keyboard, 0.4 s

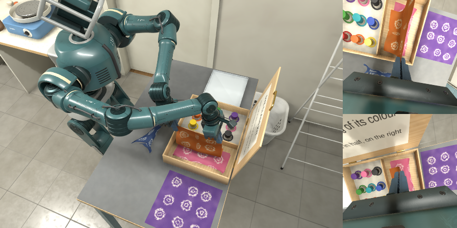R 150 896 550, 29 95 -12, -38 0 -92, 2. L -24 895 615, 25 96 -10, -38 0 -92, 2. Base. Camera 1091, -4 79 61, 100 5 0

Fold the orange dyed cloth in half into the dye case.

R> a10 f25 s24 x2 L> a10 f26 s23 x2
